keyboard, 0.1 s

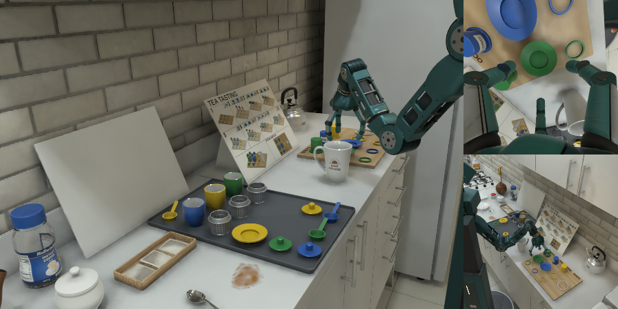R 368 438 1383, -2 100 0, 2 0 -100, 94, tips 0 -55 152, 48 28 152, -48 28 152. Base. Camera 539, -2 34 94, 100 5 0

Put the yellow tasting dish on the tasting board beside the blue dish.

> a13 r10 s17 q1
